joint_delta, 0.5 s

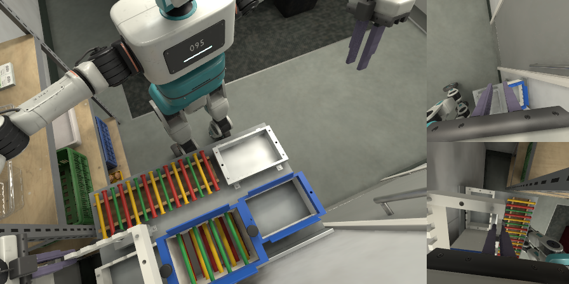R joints 124 71 -107 58 -80 109 -89, 430 -578 325, 2 15 -99, -98 21 1, 10. L joints 149 65 -117 104 -69 93 -66, 448 338 419, 33 -7 -94, 92 -20 34, 30. Torso joints 382. Base. Camera 589 -220 912, -33 18 -93, 56 82 -4

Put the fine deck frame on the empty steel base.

R521578560822567505770490 L500502500501499500500500 B500500500
